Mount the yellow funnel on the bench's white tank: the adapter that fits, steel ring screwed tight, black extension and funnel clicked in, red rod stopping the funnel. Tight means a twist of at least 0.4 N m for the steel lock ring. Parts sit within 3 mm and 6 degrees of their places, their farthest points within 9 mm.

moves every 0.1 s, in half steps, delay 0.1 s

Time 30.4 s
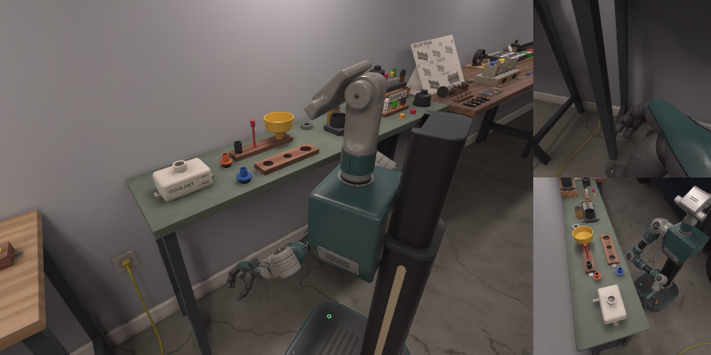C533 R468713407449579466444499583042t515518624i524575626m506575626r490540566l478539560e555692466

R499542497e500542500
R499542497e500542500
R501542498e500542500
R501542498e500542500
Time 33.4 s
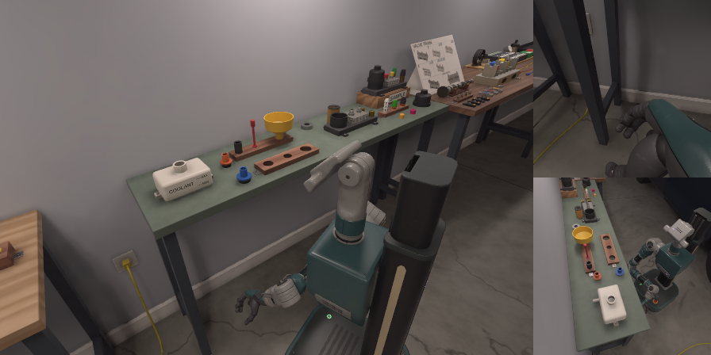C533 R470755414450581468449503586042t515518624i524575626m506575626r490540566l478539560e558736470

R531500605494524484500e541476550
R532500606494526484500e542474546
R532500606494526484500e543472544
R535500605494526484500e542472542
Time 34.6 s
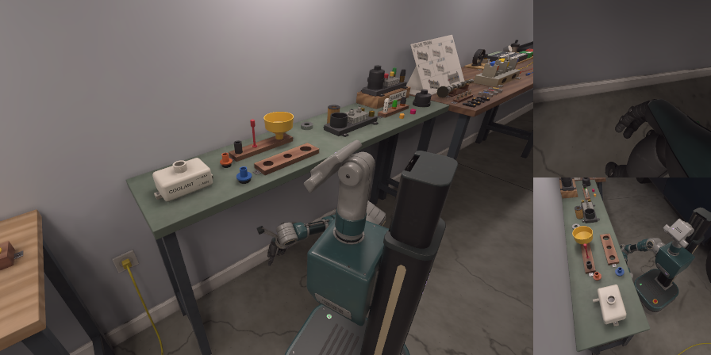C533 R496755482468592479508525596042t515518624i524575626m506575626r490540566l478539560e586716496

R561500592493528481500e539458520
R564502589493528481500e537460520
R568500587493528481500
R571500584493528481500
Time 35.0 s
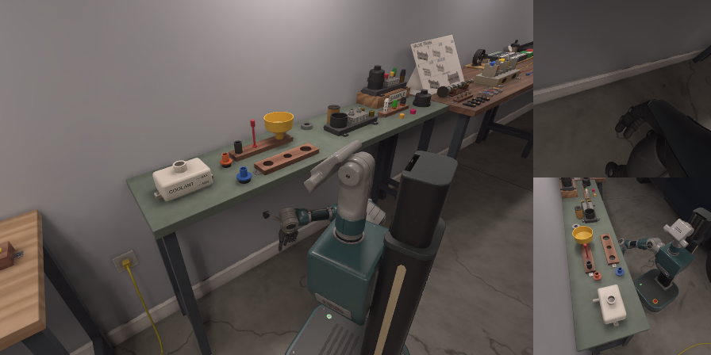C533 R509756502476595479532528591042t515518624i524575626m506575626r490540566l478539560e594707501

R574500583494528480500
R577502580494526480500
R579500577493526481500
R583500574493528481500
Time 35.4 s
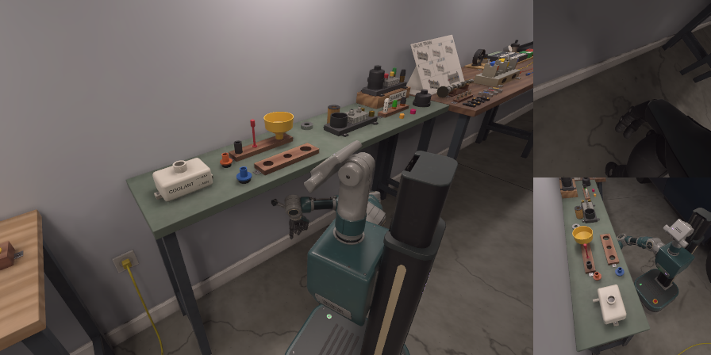C533 R525756520486596478553526580042t515518624i524575626m506575626r490540566l478539560e601699503

R584500570493528481500e523462507
R589500566493526481500
R589500564495526482500
R593502561493528481500
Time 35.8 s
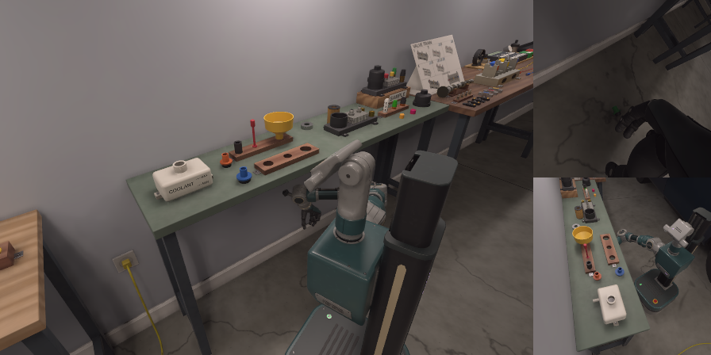C533 R544756535494597475572522566042t515518624i524575626m506575626r490540566l478539560e607691504

R595500557493526481500
R597500552495526482500
R599502548495526482500
R602502547495524482500
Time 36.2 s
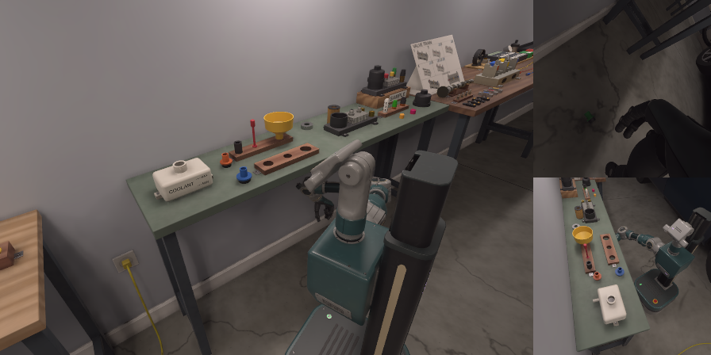C533 R565757548501595470586515549042t515518624i524575626m506575626r490540566l478539560e610686505

R602500545495524482500
R600500540494524484500
R594502535494522484500
R574500526497516488500
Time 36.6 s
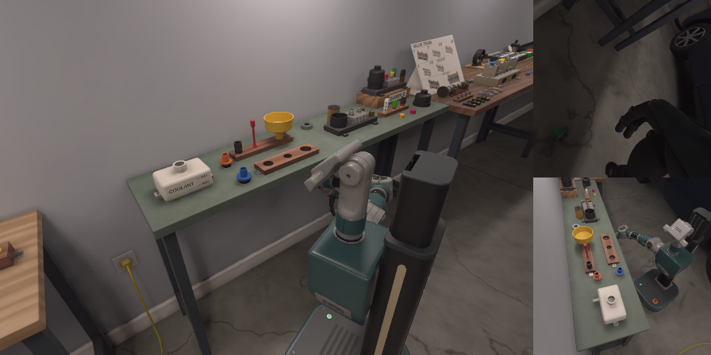C533 R587757557506593465595506532042t515518624i524575626m506575626r490540566l478539560e611685505

R549500514497510492500
R523498507500506496500
hold
R501498498
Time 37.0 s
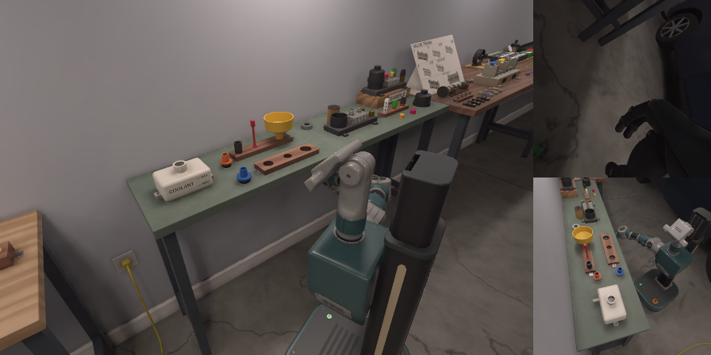C533 R599757561509592462597500523042t515518624i524575626m506575626r490540566l478539560e610686505

hold
hold
R498502499e496504503
R498512499e496512503
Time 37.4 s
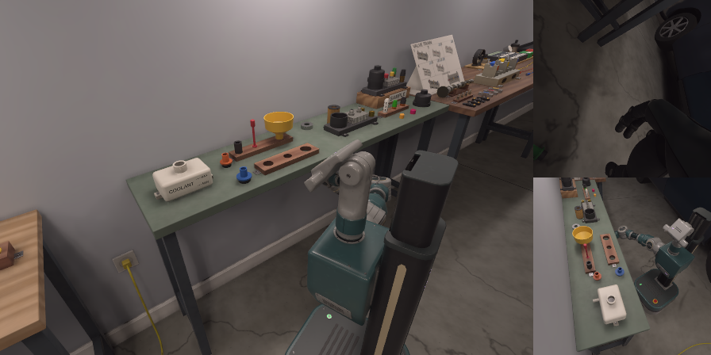C533 R599758561509592462597500523042t515518624i524575626m506575626r490540566l478539560e610686505

R501522498e497526501
R501530498e498536499
R501538498e498542499
R501546498e496548500
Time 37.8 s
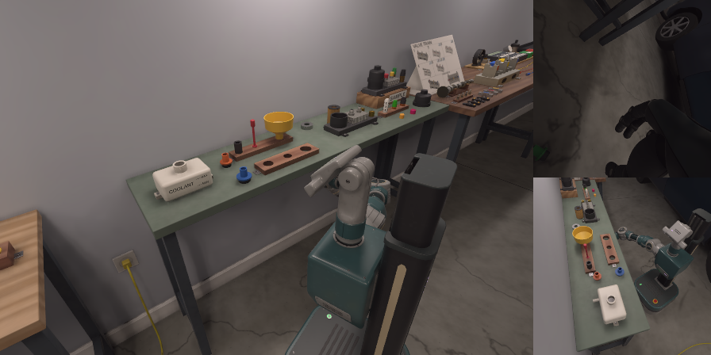C533 R599762561509592462597500523042t515518624i524575626m506575626r490540566l478539560e610690505

R501548498e496550500
R499546497e496550500
R499542497e497546501
R501542498e497546501
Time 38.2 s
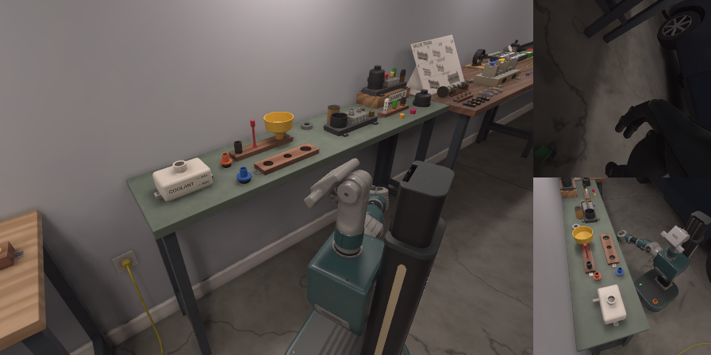C533 R599773561509592462597500523042t515518624i524575626m506575626r490540566l478539560e609700505

R500542500e496548500
R500540500e496546500
R501536498e497542501
R501534498e500540500
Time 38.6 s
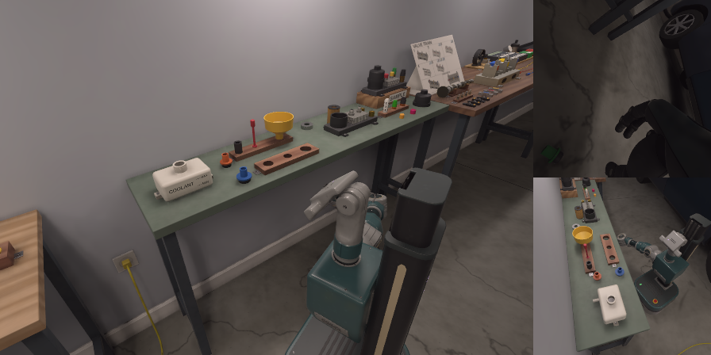C533 R599782561509592462597500523042t515518624i524575626m506575626r490540566l478539560e609709505

R499534497e500542500
R499540497e497544501
R500540500e497544501
R500540500e497546501
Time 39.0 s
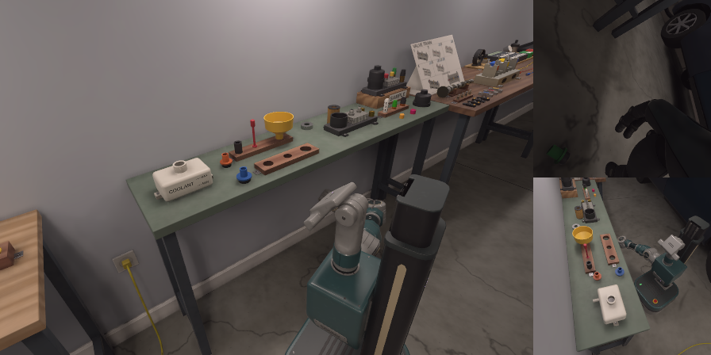C533 R599790561509592462597500523042t515518624i524575626m506575626r490540566l478539560e609717505

R501540498e498546499
R501538498e498542499
R501538498e497542501
R500540500e497544501
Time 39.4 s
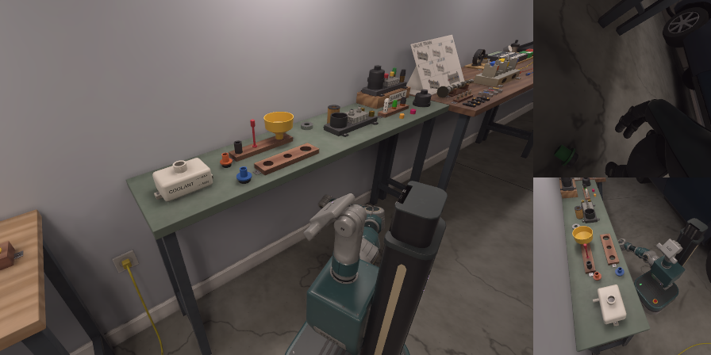C533 R599799561509592462597500523042t515518624i524575626m506575626r490540566l478539560e609726505

R500542500e497546501
R500540500e498546499
R501538498e498544499
R499536497e498540499
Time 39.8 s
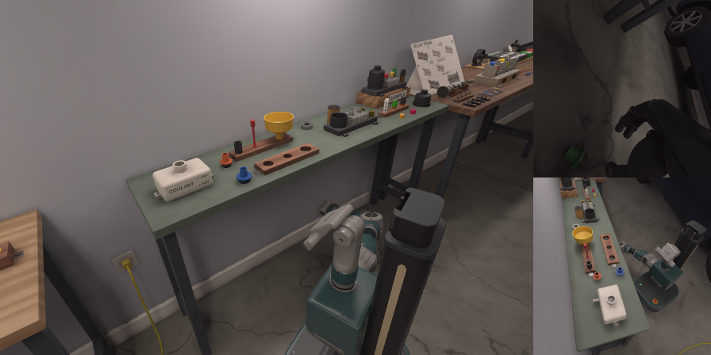C533 R599808562509592462597500523042t515518624i524575626m506575626r490540566l478539560e609735505

R498534499e497540501
R500534500e499540502
R501530498e502540501
R501522498e502532501
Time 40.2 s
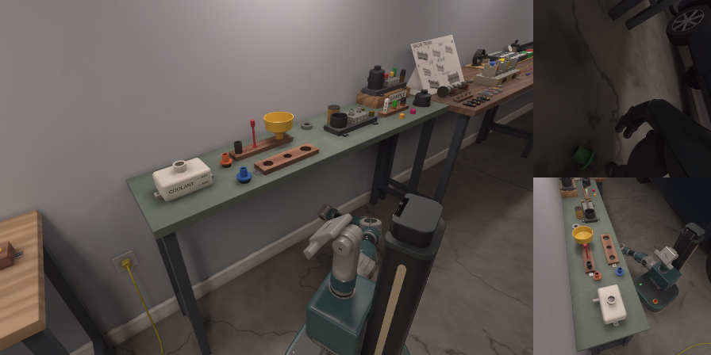C533 R599817561509592462597500523042t515518624i524575626m506575626r490540566l478539560e609744505

R500512500e500520500
hold
hold
hold
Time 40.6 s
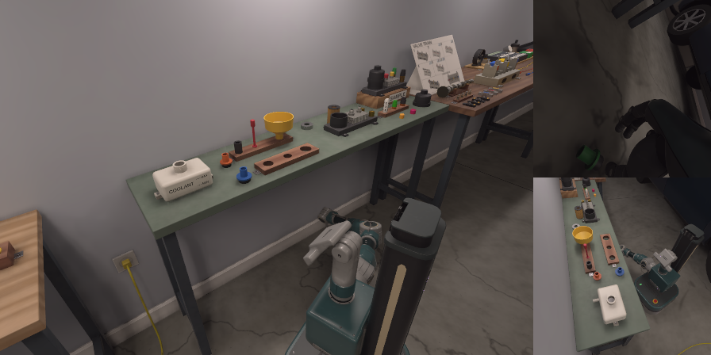C533 R599820561509592462597500523042t515518624i524575626m506575626r490540566l478539560e610748506

hold
hold
R502514496496500500500
R503532495490500498500
R502558490482500496500
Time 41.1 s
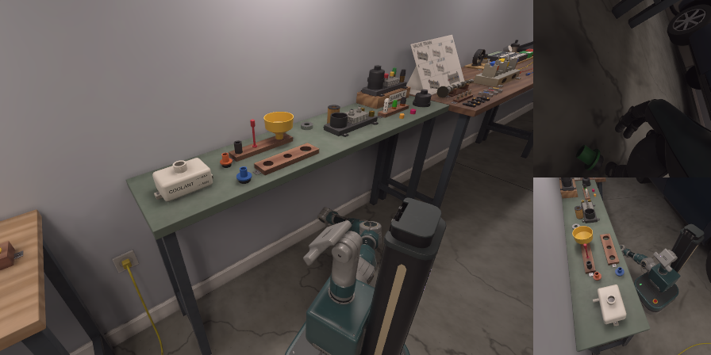C533 R599821561509592461597500523042t515518624i524575626m506575626r490540566l478539560e609749506

R501572487478498494500
R500564487482498496500
R501542489488500497500
R503518495495500497500
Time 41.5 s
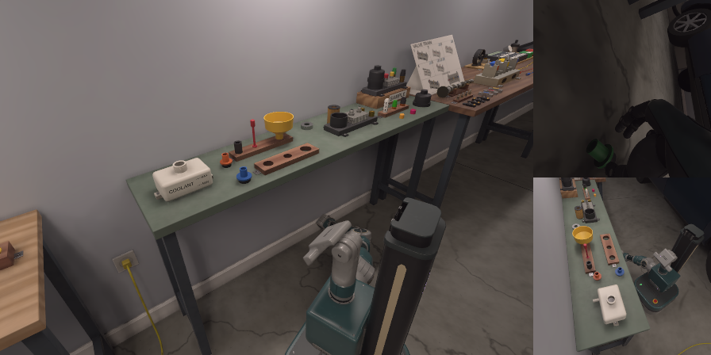C533 R599834558512585449597500523042t515518624i524575626m506575626r490540566l478539560e598759506

R501506498
R500498500
hold
R500500500
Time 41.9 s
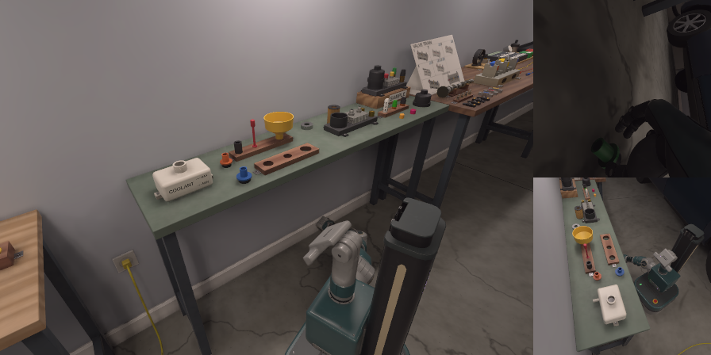C533 R599836558513583446597500523042t515518624i524575626m506575626r490540566l478539560e594761506

R500512496
R500526491502500501500
R501536489
R502536490t500503500i500497500m500496500
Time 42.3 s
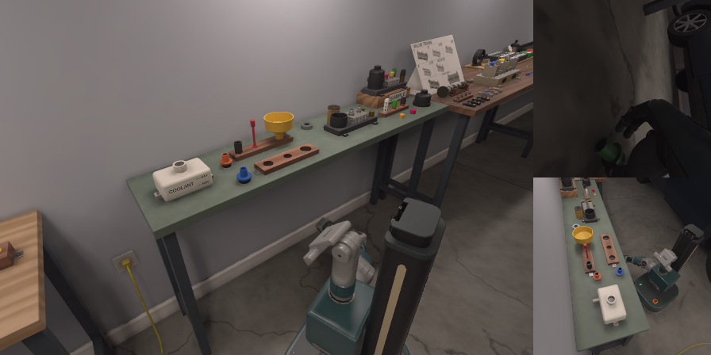C533 R599839557513584447597500523042t515518624i524575626m506575626r490540566l478539560e594762505

R502524492t500505500i500494500m500494500
R500512496t500505500m500494500
R501502498t500505500i500494500m500494500
Rt500504500i500494500m500494500
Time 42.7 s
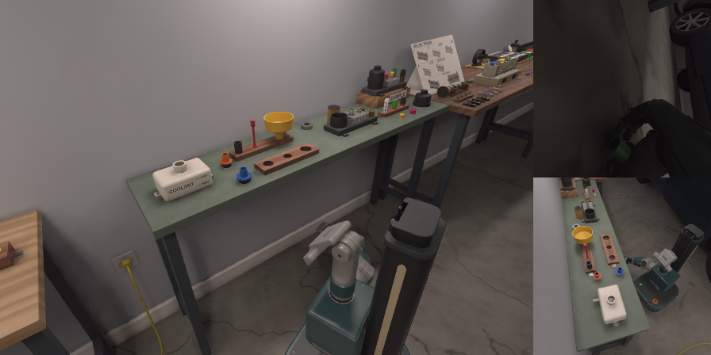C533 R600845556512584447597500523032t515522624i524570626m506570626r490540566l478539560e591765504

Rt500504500i500494500m500494500
Rt500504500i500494500m500494500
Rt499500500i500494500
Rt500503499i499498499m500498498
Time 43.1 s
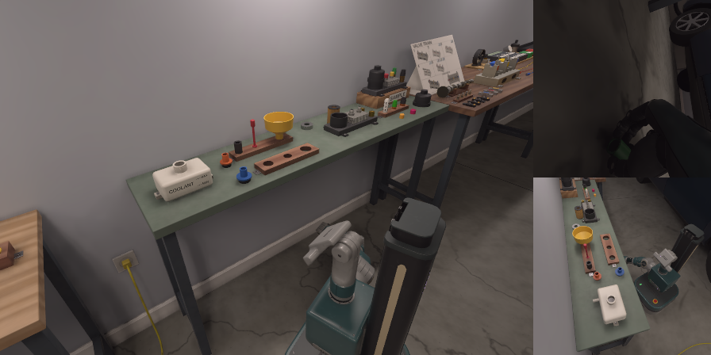C533 R600845556512584447597500523023t515526625i524564626m506563626r490540566l478539560e591765504

Rt501509498i499498499m500497498r500500499l501500499
Rt502515497i499497499m500496498r500500497l501500497
Ri499495498m500495498
Ri499493498m500493498r500500497l501500497
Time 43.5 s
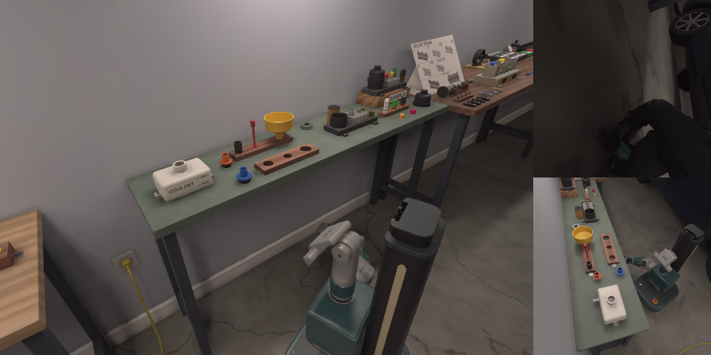C533 R600845556513584447597500523021t515527624i524563626m506563626r490540564l479539558e591765504

R500498500t500512497r500500497l501501497
hold
Rr500500497l500500498
R500498500t501512497l500500498
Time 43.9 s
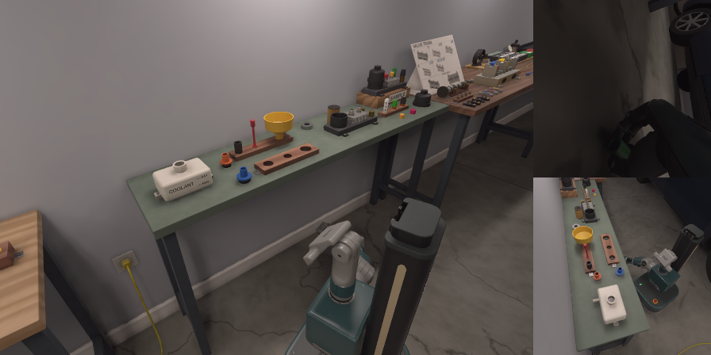C533 R600845556513584447597500523020t515527624i524563626m506562626r491540561l479540555e591765504

Rr499501497l500500498
hold
R498496499
R498492499r500501499l500501499
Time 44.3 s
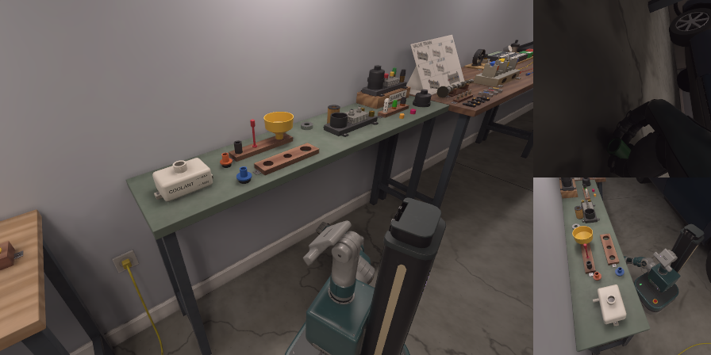C533 R600845556513584447597500523020t515527624i524563626m506562626r490541557l479540552e591765505

R501484498
R503470499
R501454503504500502500r500501499l500501499
R498440508510500502500
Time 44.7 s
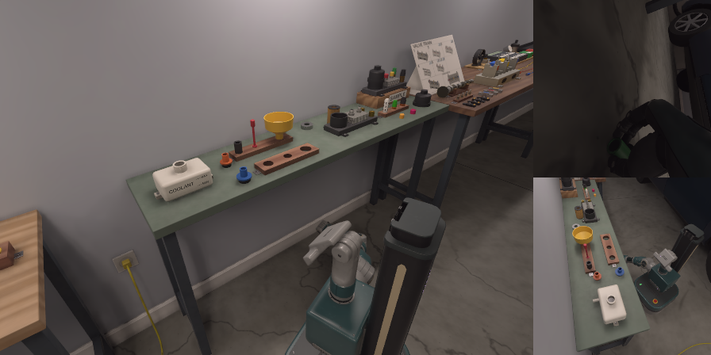C533 R600841556512584447597500523020t515527624i524563626m506562626r490542557l478541551e594764505

R498432514516500503500
R497430521520502505500
R497440521517502506500
R498456514514500504500
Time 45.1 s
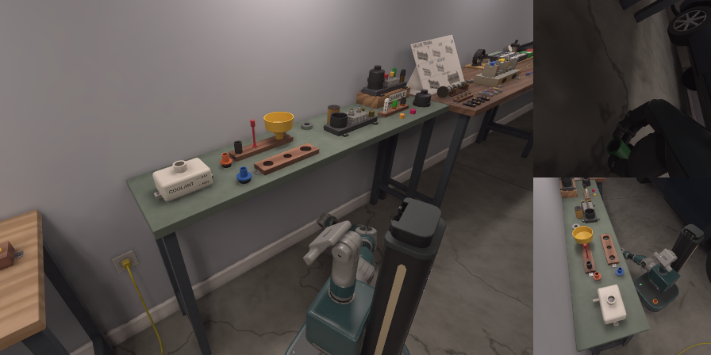C533 R599827560510590458597500523020t515527624i524563626m506562626r490542556l478542551e605755505

R497474507508500502500
hold
R500496500
hold
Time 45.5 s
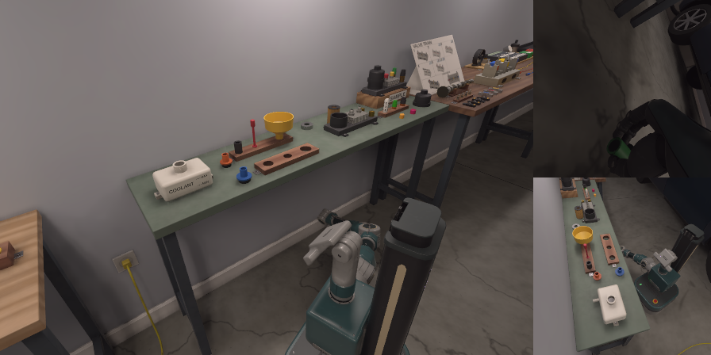C533 R598823562509592462597500523020t515527624i524563626m506562626r490542556l478542551e608751505

hold
Re496494503
R500490500e496486503
R500478500e497482501
R500470500e498476499
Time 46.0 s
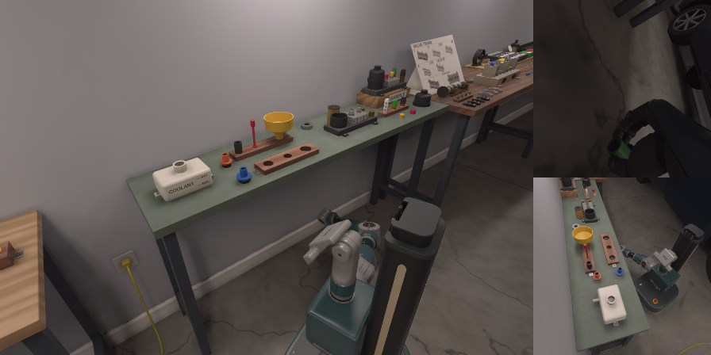C533 R598821562509592462597500523020t515527624i524563626m506562626r490542556l478542551e608749505

R501464498e498468499
R501454498e500460500
R500446500e502454501
R500452500e500460500
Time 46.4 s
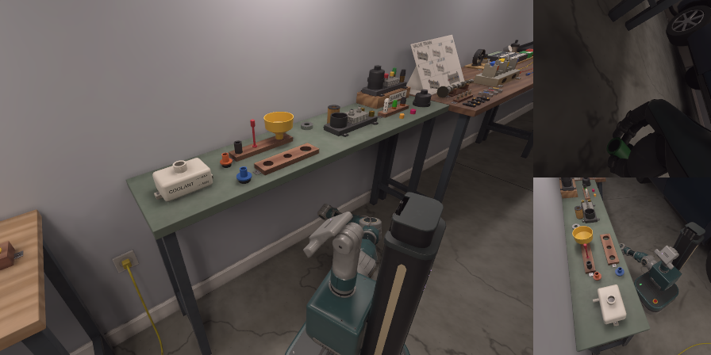C533 R599813562509592462597500523020t515527624i524563626m506562626r490542556l478542551e609742505

R500458500e498464499
R499460497e498464499
R499460497e498464499
R501458498e498464499
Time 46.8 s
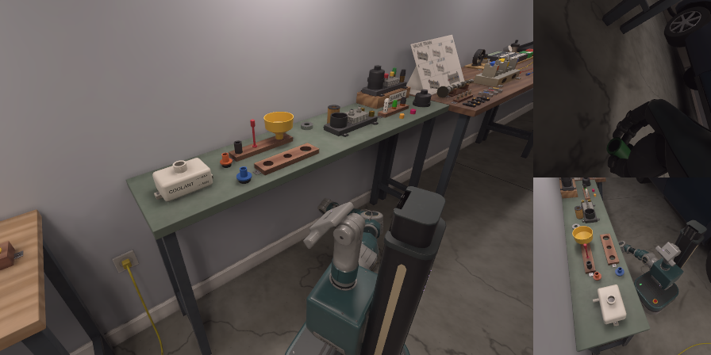C533 R598804562509592462597500523020t515527624i524563626m506562626r490542556l478542551e609732506

R500460500e498464499
R500460500e498466499
R501462498e498466499
R501460498e498464499
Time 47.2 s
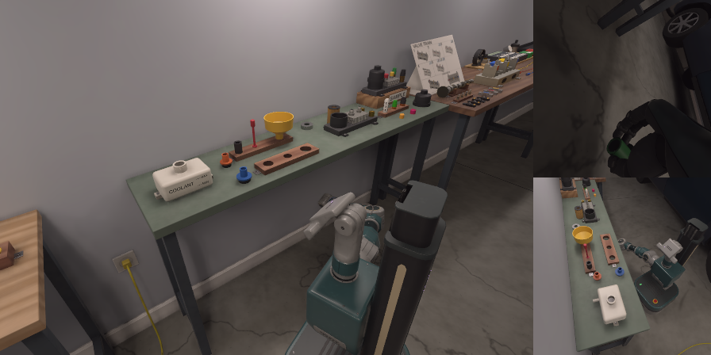C533 R598795562509592462597500523020t515527624i524563626m506562626r490542556l478542551e609724506

R501460498e497464501
R500460500e497466501
R498464499e498468499
R499468497e496472498
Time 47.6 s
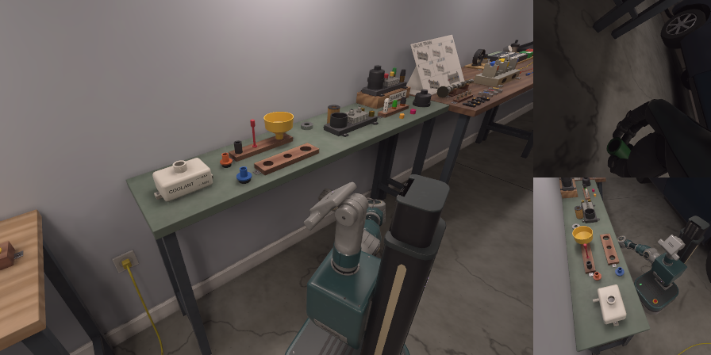C533 R599787562509592462597500523020t515527624i524563626m506562626r490542556l478542551e609716506

R501462498e496466498
R501454498e498458499
R500452500e497458501
R500456500e497462501
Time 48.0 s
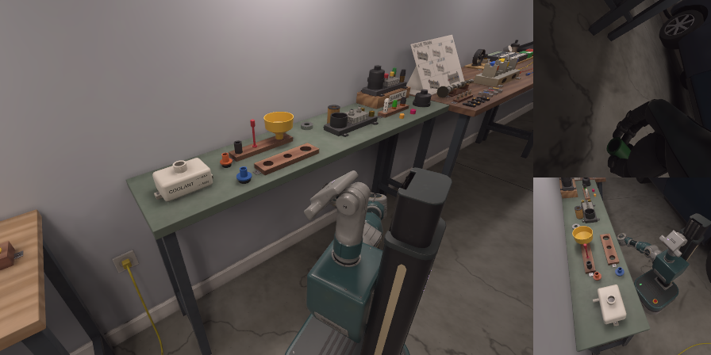C533 R598779562509592462597500523020t515527624i524563626m506562626r490542556l478542551e609708505

R501462498e498466499
R501460498e498466499
R501460498e498464499
R501460498e497464501
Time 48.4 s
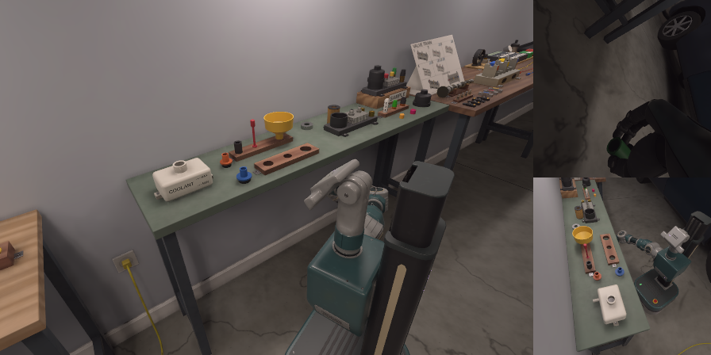C533 R599770562509592462597500523020t515527624i524563626m506562626r490542556l478542551e609699505

R499462497e497466501
R498462499e496468500
R500466500e494470499
R501474498e494474499
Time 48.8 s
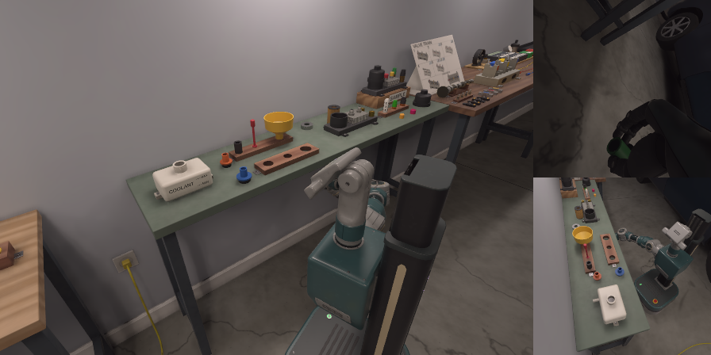C533 R598763562509592462597500523020t515527624i524563626m506562626r490542556l478542551e609691505

R501484498e494486499
hold
hold
hold
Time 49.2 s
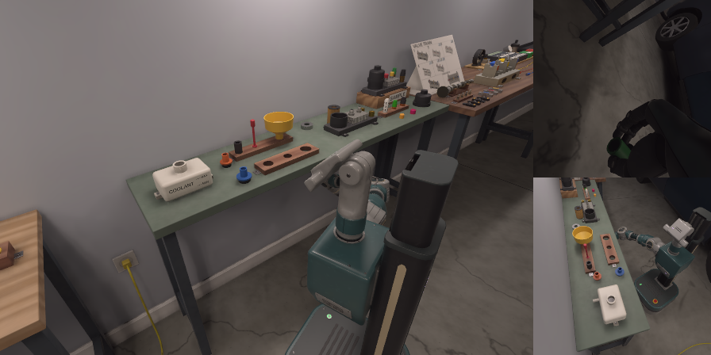C533 R598760562509592462597500523020t515527624i524563626m506562626r490542556l478542551e608687505

Ri500494499m499493497r499501500
hold
R495496496
R483496490503496504500
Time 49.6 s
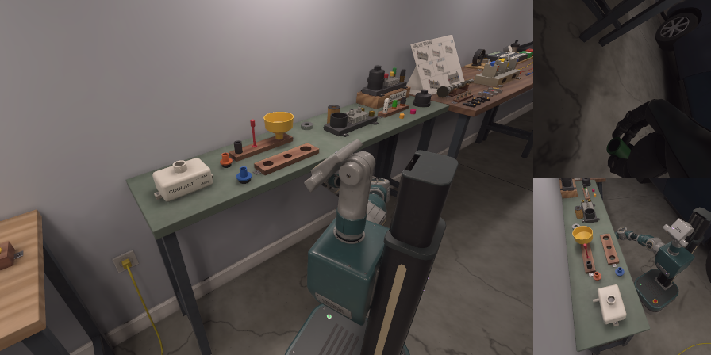C533 R598760562509592462597500523020t515527624i525563626m506562626r490543556l478542551e608687505

R465494479503492508500
R440490468505486513500
R416488457506482516500
R406486450505480518500
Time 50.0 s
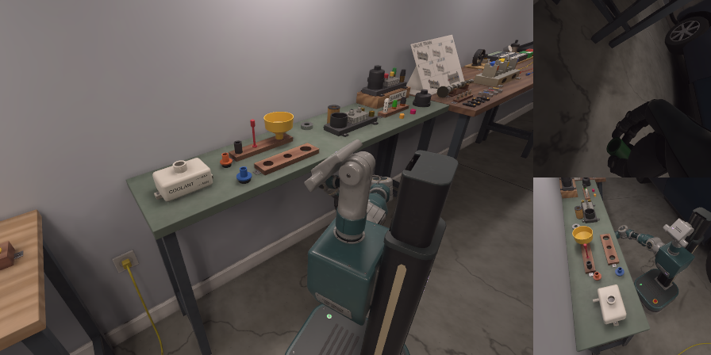C533 R588759557505594466595506530020t515527624i525563626m506562626r489543556l478542551e611685505

R405486447507480519500
R408486446506478520500
R409486444506478520500
R410488443506478520500
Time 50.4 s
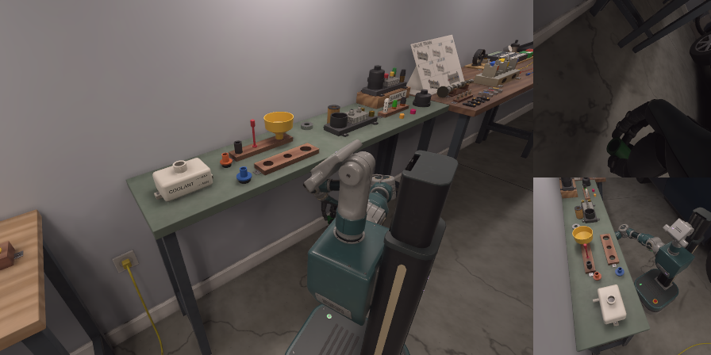C533 R568757546497595470587517546020t515527624i525563626m506562626r489543556l478542551e613683504

R409488440506478520500
R412488439508478521500e491512500
R412488437508478521500e488516501
R416488434506478520500
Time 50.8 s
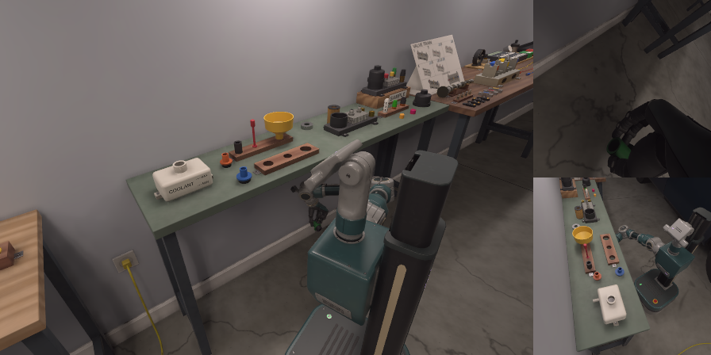C533 R548755534488596475575526560020t515527624i525563626m506562626r489543556l478542551e612686504

R417488433506478520500
R418490429508476521500
R419490427508476521500
R422488426508478521500
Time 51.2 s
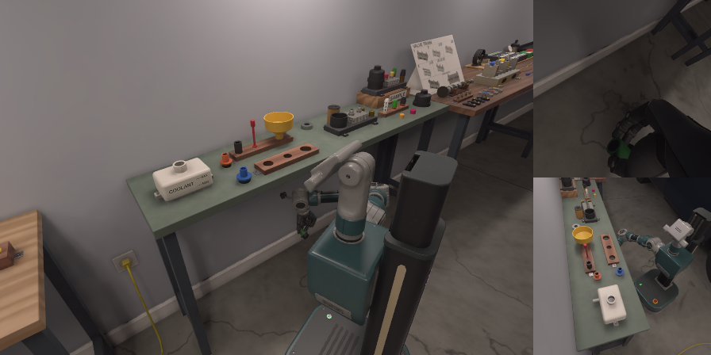C533 R530753519478595477559532574020t515527624i525563626m506562626r489543556l478542551e608692503

R425490425506478520500
R425490423506476520500
R426490422508476521500
R430490419508476521500e464538488
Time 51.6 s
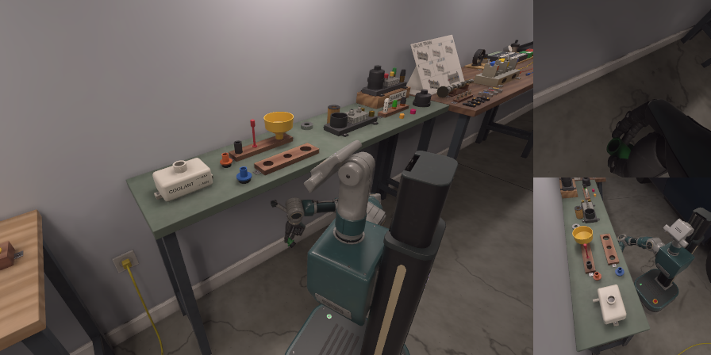C533 R513751503468592477540536584020t515527624i525563626m506562626r489543556l478542551e601702502

R431490417508476521500e460538486
R433490416508476521500e457540482
R437490413508478521500e456544480
R438490411508478521500e456542477
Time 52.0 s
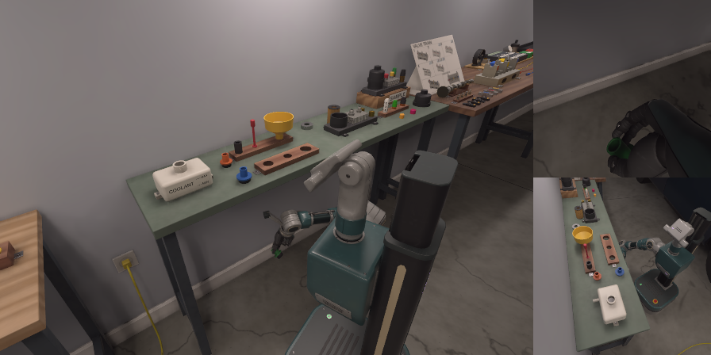C533 R498749485458587475519535592020t515527624i525563626m506562626r489543556l478542551e592711498

R440492410506476520500e455540474
R440490410506476520500e454538472
R443490409508478521500e453538469
R446492407508478521500i498493497e454536465
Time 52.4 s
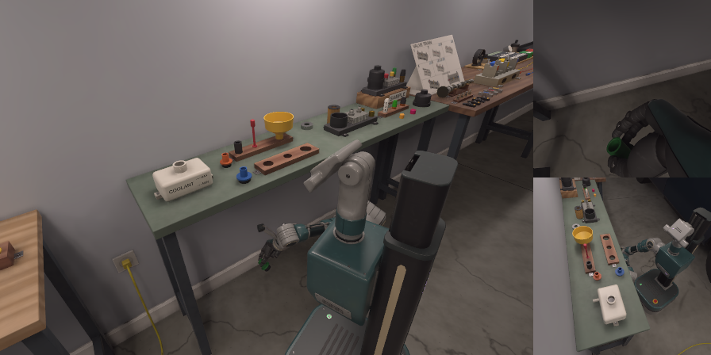C533 R484746466450582472498532595020t515527624i525563626m506562626r489543556l478542551e581720493

R449492406506476520500e455532464
R449492406506478520500e455530464
R452492405508478521500e453528463
R455492402508478521500e454524461
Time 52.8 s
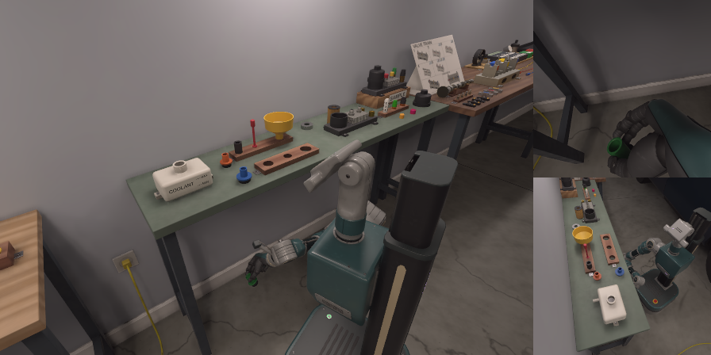C533 R473745445443575467478525594020t515527625i524562625m506562626r489543556l478542551e570728485

R455492402506478520500e455522459
R458492401507478519500e456520457
R460492402507478519500e456518457
R461492400506478520500e456514457
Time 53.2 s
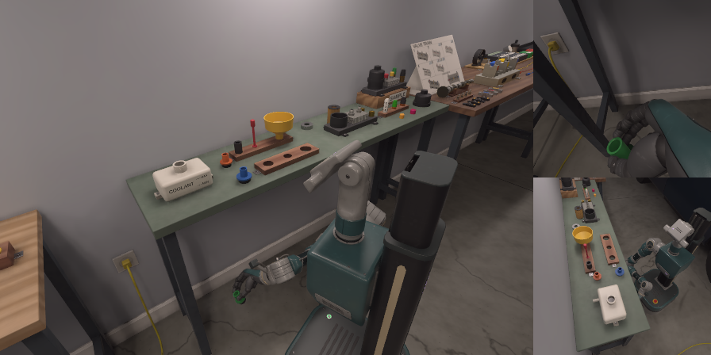C533 R463743424439569461459515590020t515527625i524562625m506562626r489543556l478542551e560733476

R461492400507478519500e457512456
R462492403505480518500e455508455
R465494413506482516500e459504459
R475496435505486513500e470502470
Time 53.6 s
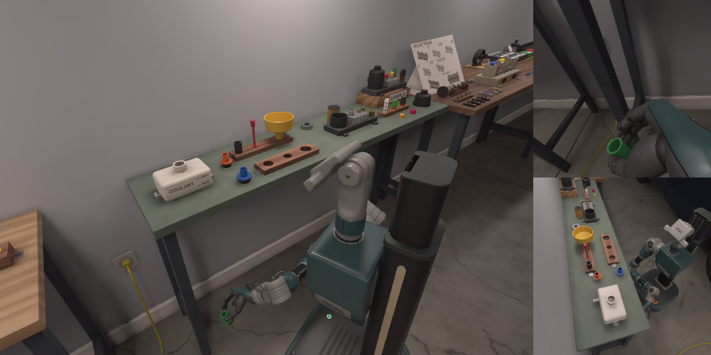C533 R454741403436562454444504583020t515527625i524562625m506562626r489543556l478542551e550735466

R485496460503492508500
R493498481
R499500493500498500500
hold
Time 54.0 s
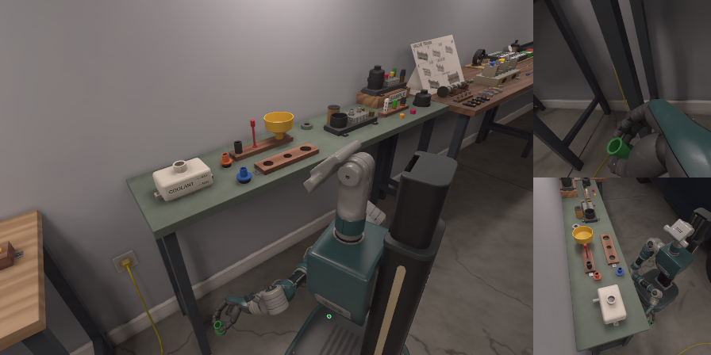C533 R451740395436560452440500580020t515527625i524562625m506562626r489543556l478542551e545736461

hold
Ri500494499m500494498
hold
hold
